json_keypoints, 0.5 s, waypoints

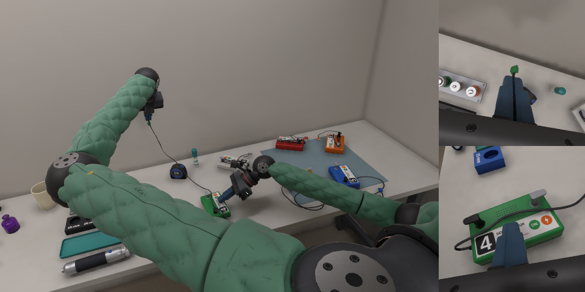R 790 231 43, 7 82 -57, 100 -9 0, 0. L 1064 436 311, 47 12 -87, 11 -99 -8, 1. Camera -66 406 845, 82 -18 -54, -26 -96 -8
{"right": {"points": [780.7, 132.9, 111.1, 779.6, 232.1, 42.9, 799.5, 230.4, 42.9]}, "left": {"points": [1007.5, 420.9, 415.7, 1065.0, 425.3, 310.0, 1062.8, 445.9, 311.6]}}

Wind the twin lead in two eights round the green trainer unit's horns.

{"right": {"points": [780.4, 134.5, 104.2, 778.9, 232.6, 34.4, 798.8, 230.9, 34.3]}, "left": {"points": [957.3, 534.1, 418.6, 1012.0, 540.1, 311.5, 1009.9, 559.9, 313.4]}}
